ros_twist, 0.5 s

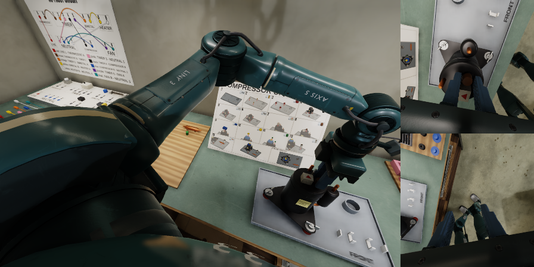R 366 -329 278, -1 0 -100, -57 -82 1, 48. L 489 38 172, 0 0 -100, -89 -45 0, 23. Base. Head 48 41. Camera 85 63 554, 50 56 -66, 75 -67 0

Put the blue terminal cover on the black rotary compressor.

right_twist: {linear: {x: 0.000, y: 0.000, z: 0.000}, angular: {x: 0.00, y: 0.00, z: 0.00}}
right_gripper: {position: 0.048}
left_twist: {linear: {x: -0.010, y: 0.041, z: 0.151}, angular: {x: 0.00, y: 0.00, z: 0.00}}
left_gripper: {position: 0.023}
cmd_vel: {linear: {x: 0.000, y: 0.000}, angular: {z: 0.000}}
head: {pan: 0.00, tilt: 0.00}
